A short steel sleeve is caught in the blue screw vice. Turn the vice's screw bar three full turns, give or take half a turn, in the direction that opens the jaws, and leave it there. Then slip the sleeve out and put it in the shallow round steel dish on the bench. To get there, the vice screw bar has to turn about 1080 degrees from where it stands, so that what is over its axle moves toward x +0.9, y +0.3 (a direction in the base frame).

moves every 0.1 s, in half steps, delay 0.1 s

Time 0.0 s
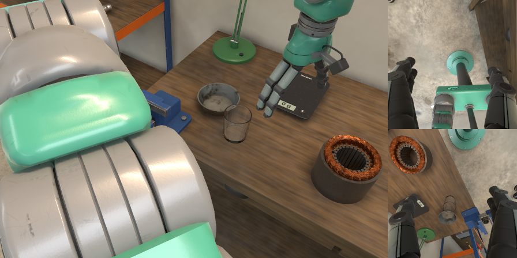C548 R551612380500600500414500449126t500425646i512574647m488574647e582538326 L461623333500600500586500551126t500575645i512426647m488426647e489544277

hold
L495518507503498494500
L487546518509496484500
L480568527512494475500
L477578533514494472500
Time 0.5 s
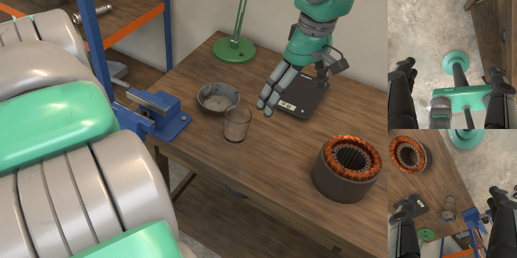C548 R551612380500600500414500449126t500425646i512574647m488574647e582538326 L458631336511599505584488553126t500575645i512426647m488426647e479548278

L480582534516492471500
L480582534518492470500
L481582536518492470500
L483582539516492471500
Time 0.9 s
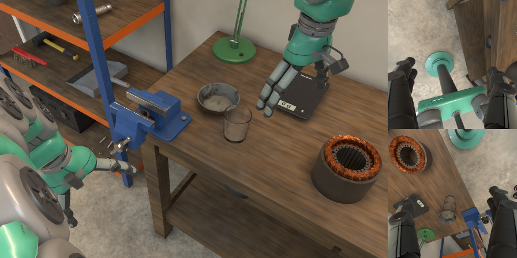C548 R551612380500600500414500449126t500425646i512574647m488574647e582538326 L454650345533593518575463555126t500575645i512426647m488426647e458561280

L484580541516492471500
L485582543518492470500
L487582546519492472500
L489578547517492472500
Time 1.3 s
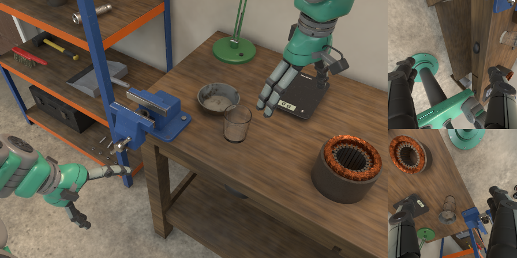C548 R551612380500600500414500449126t500425646i512574647m488574647e582538326 L452665353550582529563443553126t500575645i512426647m488426647e443575283

L493578550516492471500
L497576552516492471500
L500574555516492471500
L505572559516492471500
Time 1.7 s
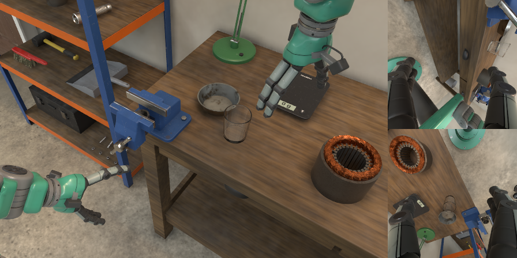C548 R551612380500600500414500449126t500425646i512574647m488574647e582538326 L451683366566562542542423548126t500575645i512426647m488426647e428604291

L505566559515492473500
L510556556513492479500
L508534539509494488500
L504516516
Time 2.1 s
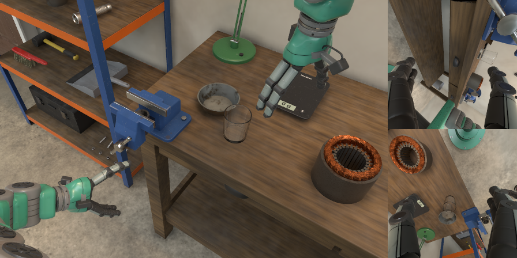C548 R551612380500600500414500449126t500425646i512574647m488574647e582538326 L452695377573547550527413542126t500575645i512426647m488426647e427623300

hold
L500500500500500500500
L500500500
L509500513
L522498531
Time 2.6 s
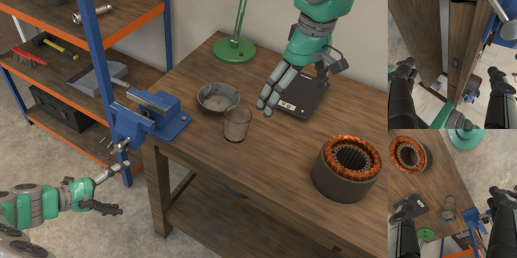C548 R551612380500600500414500449126t500425646i512574647m488574647e582538326 L453695378573546550526413542126t500575645i512426647m488426647e427624300

L525490541
L520480541
L508466535
L488454525
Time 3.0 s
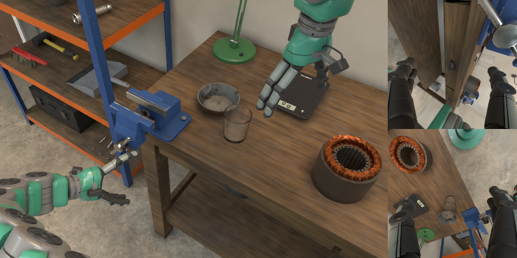C548 R551612380500600500414500449126t500425646i512574647m488574647e582538326 L457693386573546550527413542126t500575645i512426647m488426647e431623307

L466448526e504492516
L447450532499500498500
L433464544e485526543
L426490548t500506498e463544545
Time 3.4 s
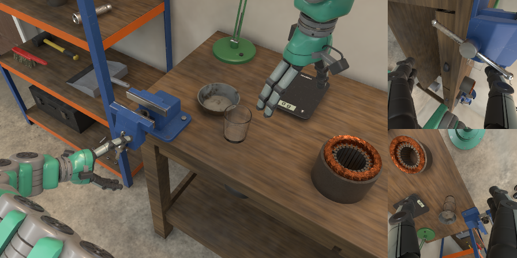C548 R551612380500600500414500449126t500425646i512574647m488574647e582538326 L451683392573547550527413542126t500571647i512426647m488426647e432621311

L428520547t500506497e447564541
L434552541e442582532
L448578531t500503498e445594521
L471598514t500499500e466586509
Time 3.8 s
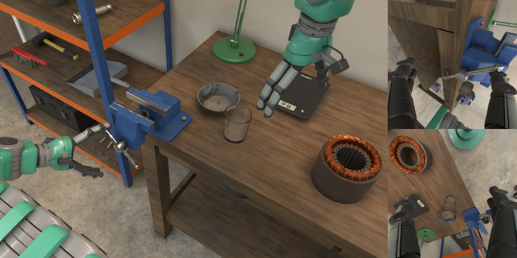C548 R551612380500600500414500449126t500425646i512574647m488574647e582538326 L436686402573547549528413542126t500578644i512426647m488426647e422634321

L497606495t500497502
R500500500 L527594478t500493504
L550578463t500490505
L565550453t500487506
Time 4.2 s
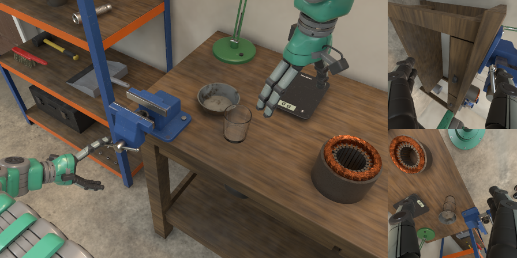C548 R551612380500600500414500449126t500425646i512574647m488574647e582538326 L436708401573546550526413542126t500584641i512426647m488426647e420647321

R500500500 L574522448t500487506
L576492447t500488505
L577460449t500490504
L564434455t500493502
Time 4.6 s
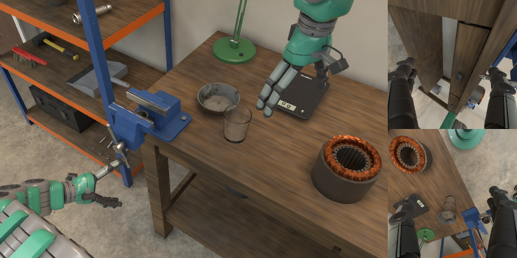C548 R551612380500600500414500449126t500425646i512574647m488574647e582538326 L449711392573545551524413543126t500574646i512426647m488426647e423637317

L541408471t500499500
L510396492t500504499
L480398513t500510497
L450412534t500513496
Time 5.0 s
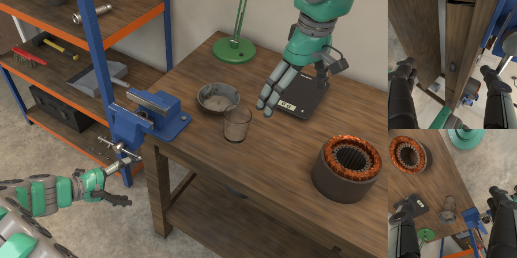C548 R551612380500600500414500449126t500425646i512574647m488574647e582538326 L457694386573546550526413543119t500562650i512426647m488426647e427618309

L426442548t500517494
L415476553t500518493e463540536
L421510551t500515494e453564535
L431536545t500510495e449586528
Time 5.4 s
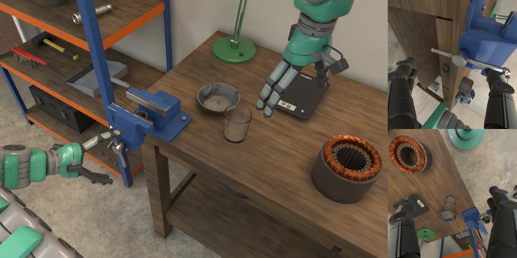C548 R551612380500600500414500449126t500425646i512574647m488574647e582538326 L441681396573547549528414542126t500575645i512426647m488426647e420622316

L446564534e457600521
L461588524t500502499
R500500500 L489602504t500497501
Rt500501500i500499500m500499500 L517608486t500494503
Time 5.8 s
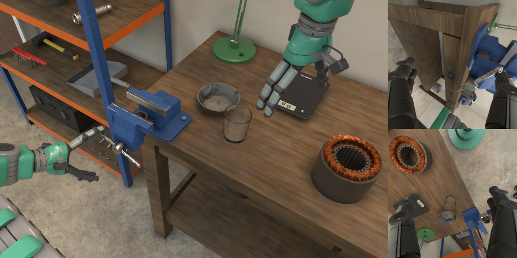C548 R551612380500600500414500449126t500425646i512574647m488574647e582538326 L432693402573547549528413541126t500585640i512426647m488426647e414639319

Rt500507500i500493500m500493500 L544586469t500489506
R500500500t500512500i500488500m500488500 L566564454t500486507
Rt500511500i500489500m500489500 L581530444t500485508e542448486
Rt500509499i500490499m500490499 L590498439t500486506
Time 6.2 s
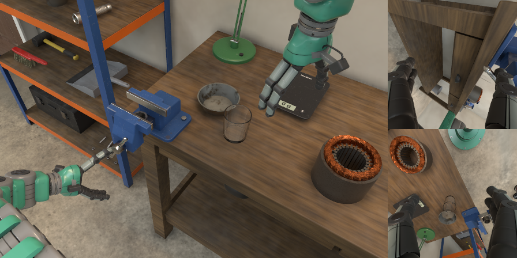C548 R551612380500600500414500449117t500432646i512566647m488566647e582538326 L439711397573545551525413542126t500583641i512426647m488426647e416643318

Rt500507500i500489500m500489500 L586458446t500487506
Rt500505500i500489500m500489500 L571428454
R486506508500506500500t500506500i500488500m500488500 L540406473
R463512516501514502500t500507500i500489500m500489500 L508396493t500504498
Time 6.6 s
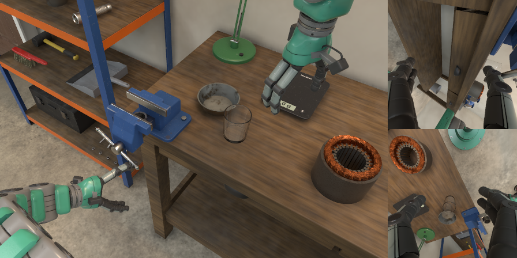C548 R551612380500600500414500449094t500442646i512553647m488553647e582538326 L455704386573546551524413543122t500565649i512426647m488426647e424625312

R441520526501522502500t500508500i500489500m500489500 L475400516t500508497
R423526533501528502500t500508500i500495500m500495500 L445416537t500514495
R417530539499532503500t500508500i500495500m500495500 L424448549t500518494
R417532539499532503500t500509500 L415482553t500519493
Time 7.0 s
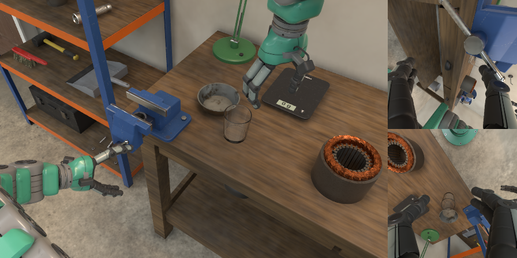C548 R536617387500600500406500466072t500452646i512541647m488541647e568542335 L449682389573547550527413542121t500564650i512426647m488426647e424614311

R421530534502530504500t500499500i500498500m500498500 L422512550t500515493e452574529
R423530533502528504500t500508499i500490499m500490499 L435544543t500510495
R427526533502528504500t500503500i500499500m500499500 L448562533
R422530536500530504500t500504500 L464584522t500501499
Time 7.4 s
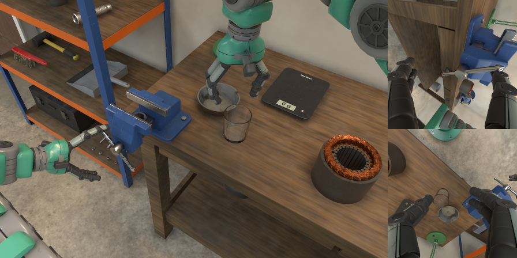C548 R519624395498600500401498488059t500458646i512535646m488535646e554549344 L434686399573547549528413541126t500582642i512426647m488426647e414633317

R416534537500532504500t500501500 L485602506t500497501
R410536540502532504500 L516606484t500494503
R412540539502534504500 L545594466t500489506
R417538539502532504500 L565564453t500486507
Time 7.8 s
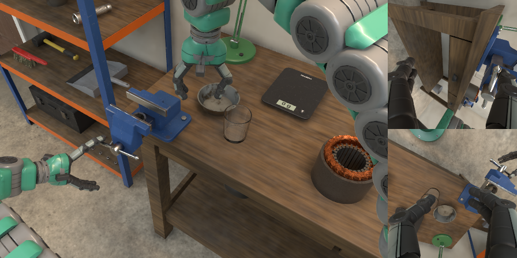C548 R500631403497600501401497513060t500460646i512537647m488537647e540559355 L433706399573546550526413542126t500588638i512426647m488426647e414644318

R422538536502530504500 L581532444t500484508
R419540535502532504500 L585498442t500485507
R417542536500534504500 L583462443t500486506
R418548538500534504500 L564430458t500491504
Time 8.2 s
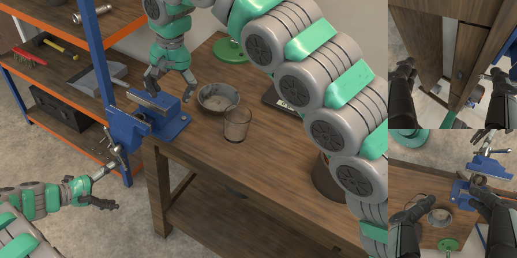C548 R482640411496600502407496537060t500461646i512538647m488538647e527573366 L449710388573546551524413543126t500573646i512426647m488426647e422630313

R422552536502532504500 L538408474t500498501
R435548531502524504500e446570530 L510410492t500503499
R450542525502512504500e457558521 L492426507t500509497
R471528514 L489456509t500512496
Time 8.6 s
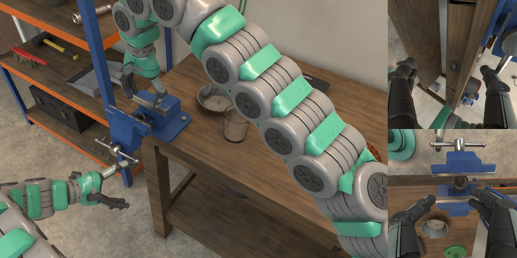C548 R466651418495600502417494555060t500461646i512538647m488538647e515590375 L455692384573546550526413543119t500562650i512426647m488426647e426614309

R489510506 L496484505t500514495
L499498503t500512495
Lt500509496
Lt500507496
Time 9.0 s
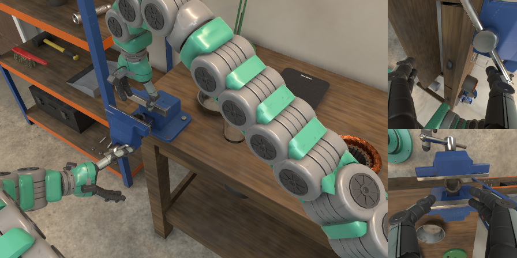C548 R463653419494600503417493555060t500461646i512538647m488538647e514592376 L454688384573546550526413542126t500573647i512426647m488426647e426613309

Lt500505497
hold
hold
hold
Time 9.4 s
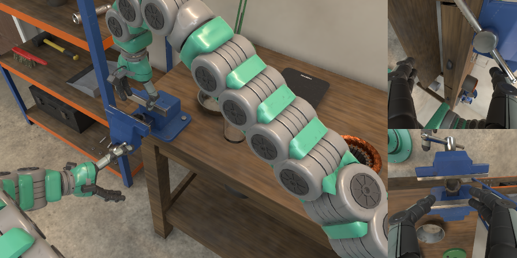C548 R463653419494600503417493555060t500461646i512538647m488538647e514591376 L454688384573546550526413542126t500578644i512426647m488426647e426613309

R497524499 L484500484t500501500
R495550498 L465500465
R495564498502502499500 L449500453t500497502
R497564499t500503500i500497500m500497500 L443498449t500496502
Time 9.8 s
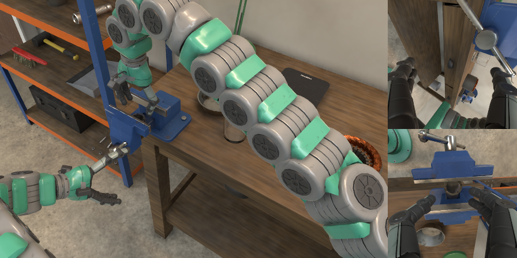C548 R463658419494600503417493555060t500461646i512538647m488538647e514592375 L451688381573546550526413542126t500579643i512426647m488426647e423613306

R496554500501500502500t500505500i500495500m500495500 L438496450
R498538501t500505500i500495500m500495500 L441496450
R498518501t500505500i500495500m500495500 L451496456
R500506500t500505500i500495500m500495500 L461498467
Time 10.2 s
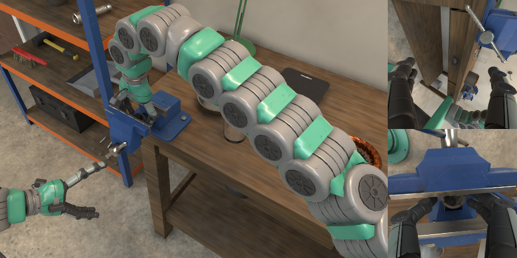C548 R462671419494600504417493556051t500465646i512533647m488533647e513595374 L436687368573546550526413542126t500576645i512426647m488426647e413613295

Rt500505500i500495500m500495500 L479500482
Rt500505500i500494500m500494500 L493500495
Rt500505500i500494500m500494500
Rt500502500i500500499m500494500
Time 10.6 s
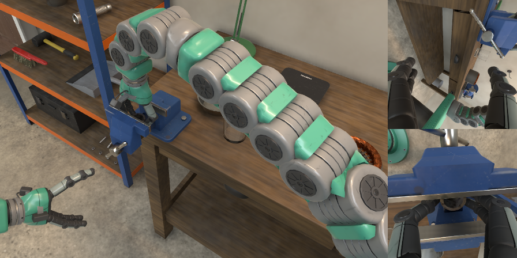C548 R462671419494600504417493555042t500470646i512529647m488528647e513594374 L432687365573546550526413542126t500575645i512426647m488426647e411614293

Ri500498499m500499499
Rt500512496i500490497m500492497
R500498500t500521493i500483496m500485495
R505490504t500521493
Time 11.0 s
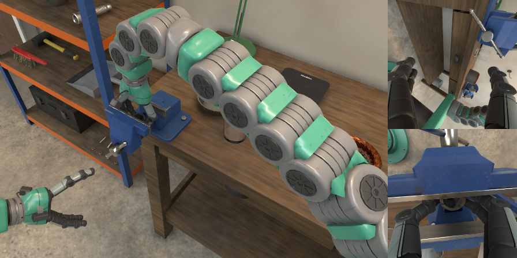C548 R462671419494600504417493555038t500472645i512527646m488526646e513594374 L432687365573546550526413542126t500575645i512426647m488426647e411614293

R507478508i500484496
R506466506503500501500
R506454503
R507442501501500502500t500522492i500482495m500483495
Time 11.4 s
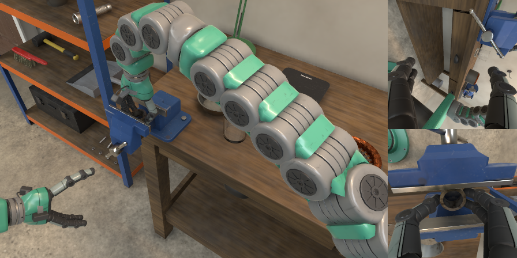C548 R463666420494600505417492555036t500472645i512527646m488525646e514591374 L432687365573546550526413542126t500575645i512426647m488426647e411614293

R507436501502500504500t500525490i500480494m500481494
R516438505t500528489i500478493m500479493
R530444513501500502500
R544462526t500527489
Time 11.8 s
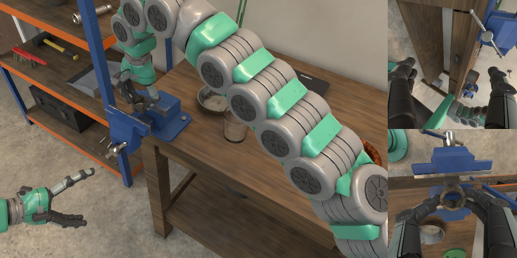C548 R466654421492599506417490555036t500473645i512527646m488525646e517587373 L432687365573546550526413542126t500575645i512426647m488426647e411614293

R558480534
R569498542
R575506545501500497500
R583514550
